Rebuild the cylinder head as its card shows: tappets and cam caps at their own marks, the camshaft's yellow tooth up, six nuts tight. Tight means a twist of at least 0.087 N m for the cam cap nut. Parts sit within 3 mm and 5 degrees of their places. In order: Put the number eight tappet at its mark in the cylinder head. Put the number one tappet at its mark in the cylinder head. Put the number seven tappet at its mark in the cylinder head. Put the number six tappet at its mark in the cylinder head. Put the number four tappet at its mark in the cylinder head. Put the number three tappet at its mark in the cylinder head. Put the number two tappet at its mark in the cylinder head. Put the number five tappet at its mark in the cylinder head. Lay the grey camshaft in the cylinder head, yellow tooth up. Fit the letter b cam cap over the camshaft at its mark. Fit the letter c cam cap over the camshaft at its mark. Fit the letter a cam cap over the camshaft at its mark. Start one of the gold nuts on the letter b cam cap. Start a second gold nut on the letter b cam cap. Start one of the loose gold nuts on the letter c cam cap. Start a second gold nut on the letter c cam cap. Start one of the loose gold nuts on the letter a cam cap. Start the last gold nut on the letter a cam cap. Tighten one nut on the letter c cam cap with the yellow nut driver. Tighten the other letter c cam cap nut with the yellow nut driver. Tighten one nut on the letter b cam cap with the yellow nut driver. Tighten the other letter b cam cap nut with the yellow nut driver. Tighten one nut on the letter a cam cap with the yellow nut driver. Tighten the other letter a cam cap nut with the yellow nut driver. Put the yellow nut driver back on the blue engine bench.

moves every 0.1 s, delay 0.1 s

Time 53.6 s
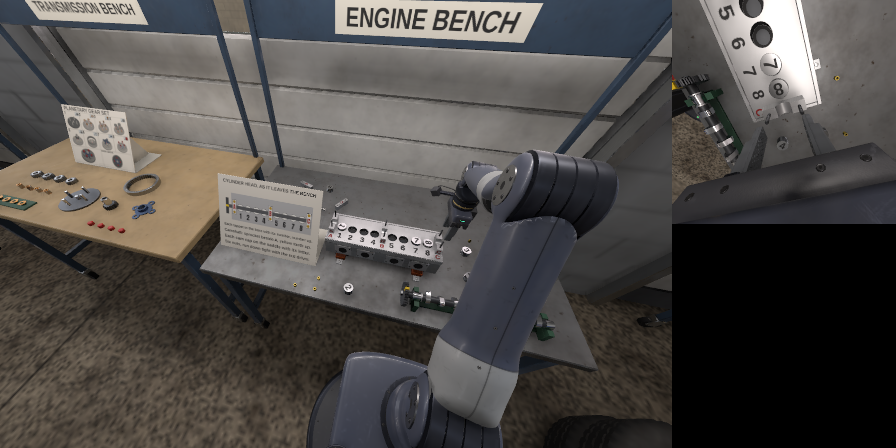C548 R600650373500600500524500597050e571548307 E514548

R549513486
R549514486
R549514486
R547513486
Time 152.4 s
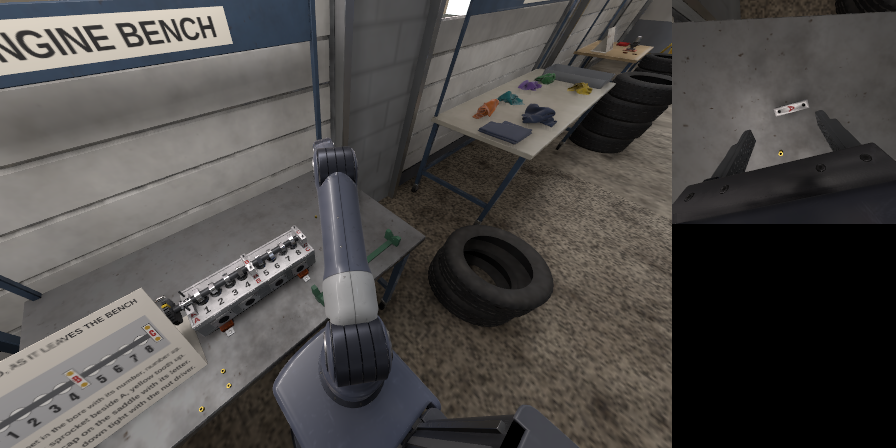C548 R497662449514597521584500445084e500574359 E460548

hold
hold
hold
hold
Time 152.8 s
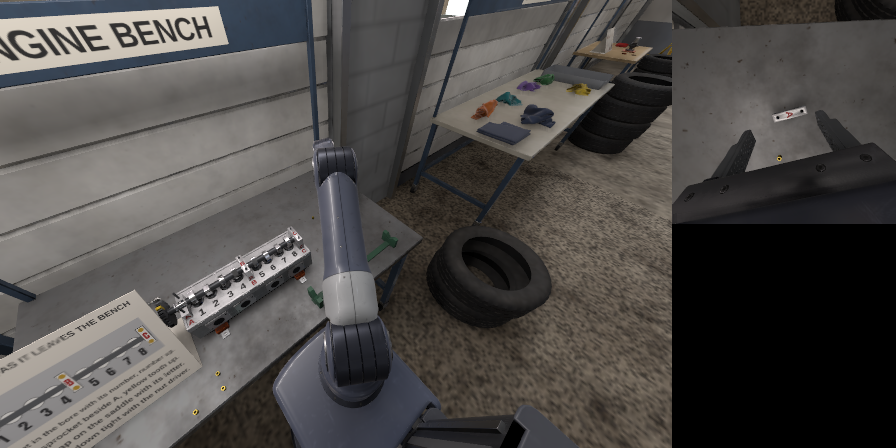C548 R497662449514597521584500445084e501574359 E460548

hold
hold
R500501499500500500504
R499510499
R498522499
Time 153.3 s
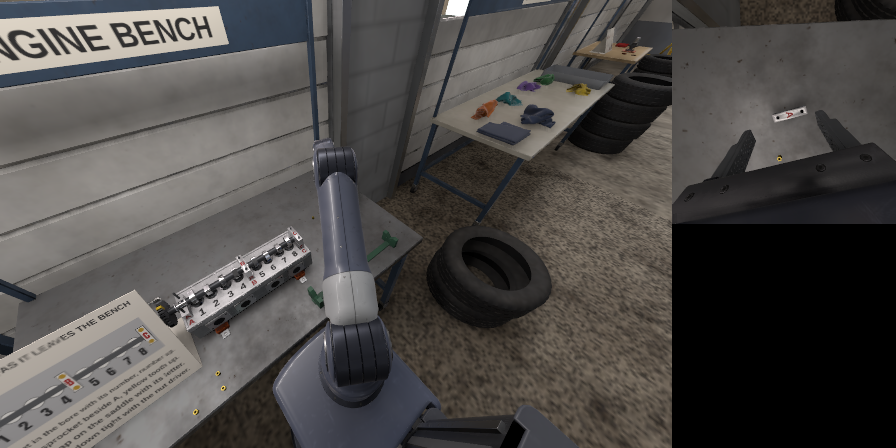C548 R497662449514597521584500445085e501574359 E460548

R498532499
R498536499501500500500
R499532499
R500522499
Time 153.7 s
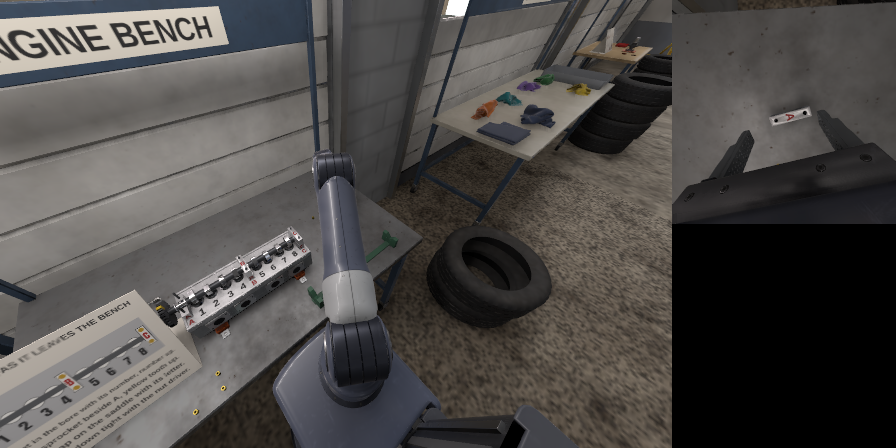C548 R496675449514597521584500445088e500580362 E460548

R500513499
R500505499
hold
hold
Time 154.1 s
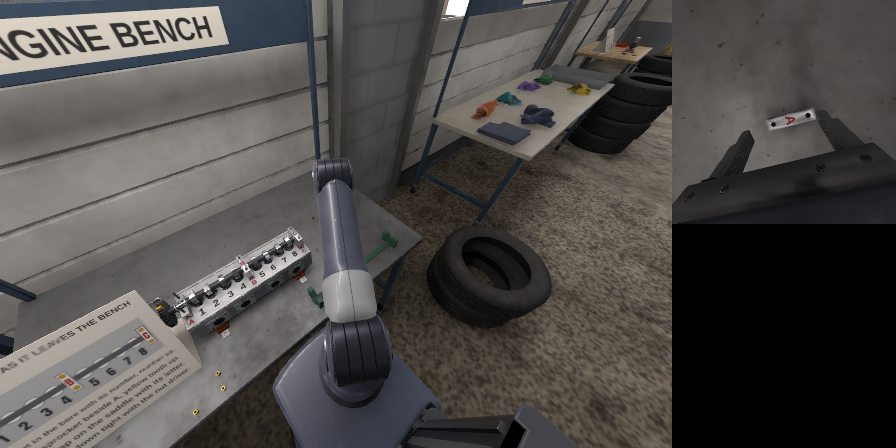C548 R496682449514597522584500445088e500584363 E460548

hold
R505509498
R508519497500501500500
R507522497
R502517498
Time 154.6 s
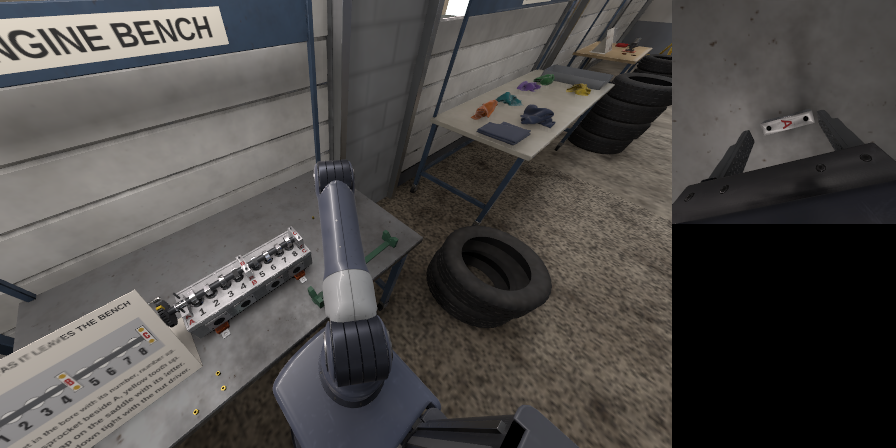C548 R498686449514597521583500445088e500586364 E460548

R500511499
R500504499
hold
hold
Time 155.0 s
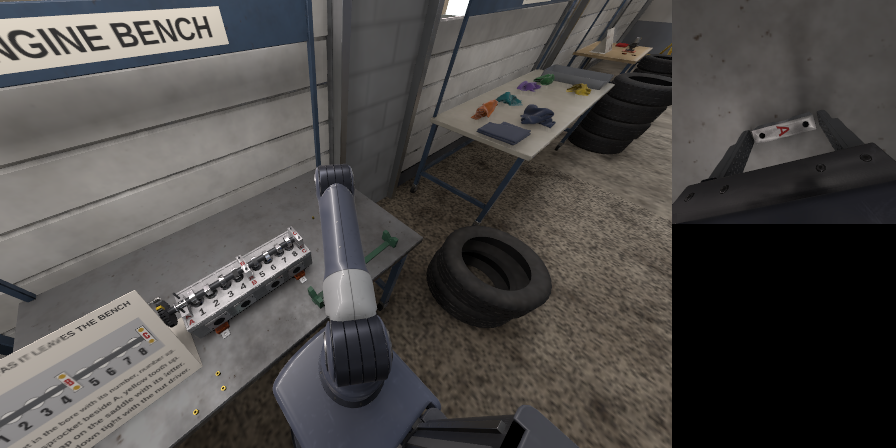C548 R498692449514597521583500444088e500589365 E460548

hold
R500499499500500500460
R500499499500500500460
R500499499500500500460
R501499499500500500460
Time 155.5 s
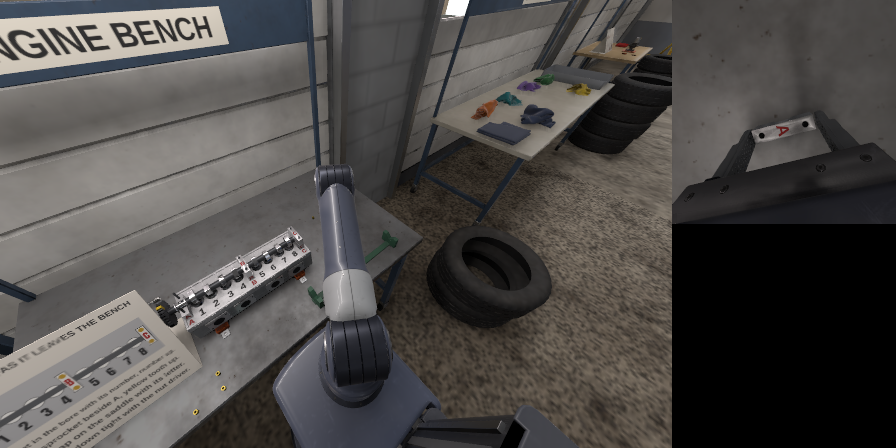C548 R498692448514597521583500444076e500589365 E460548

R501499499500500500490
R501499499500500500490
R500490499500500500490
R499474498500499500500
R495459494500497500500
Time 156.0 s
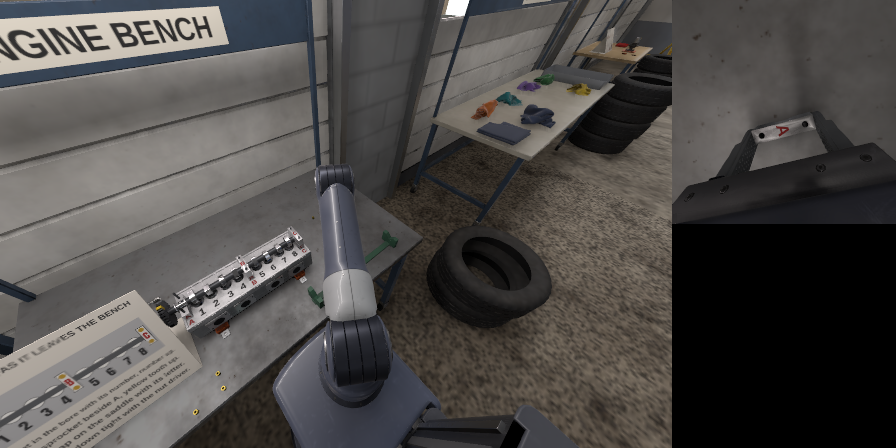C548 R498689448514597521583500445075e500586364 E460548

R490450488500493500500
R483451480500488500500
R476458473500483500500
R470467466500478500500
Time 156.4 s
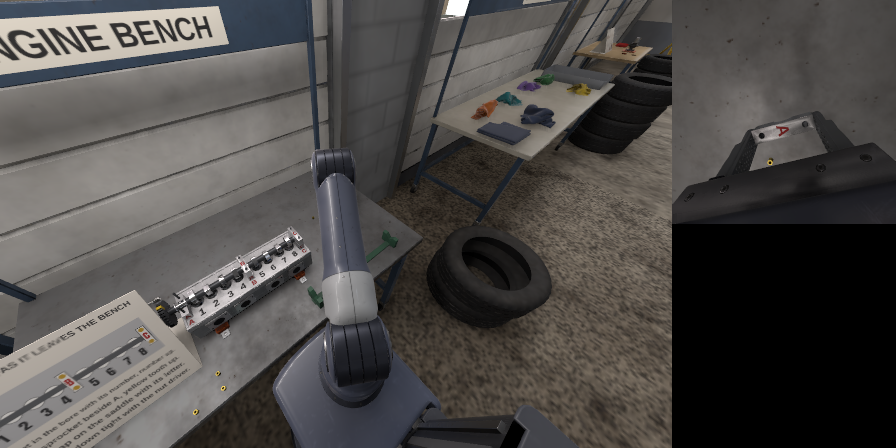C548 R493669442511597523590500457075e499567355 E460548

R466477462500476500500
R463483459500474500500
R463488458499473500500
R463489458499473500500
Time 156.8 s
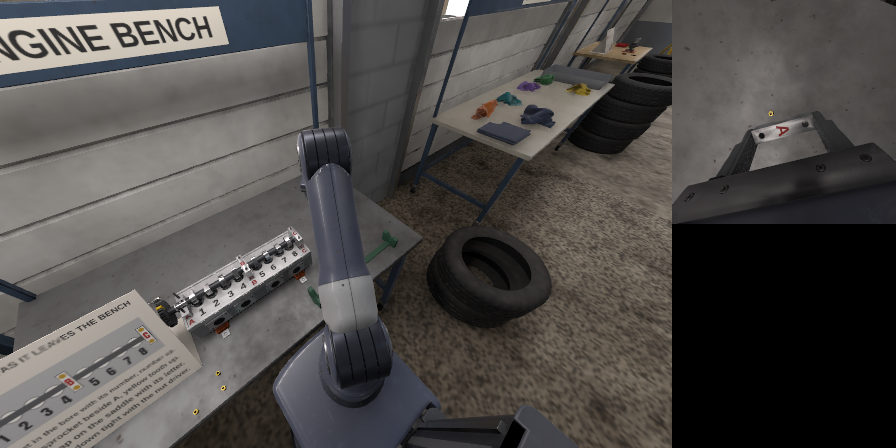C548 R480661428503596526599500487075e495556345 E460548

R462489457499473500500
R462489457500473500500
R462489456500473501500
R462489456500473501500
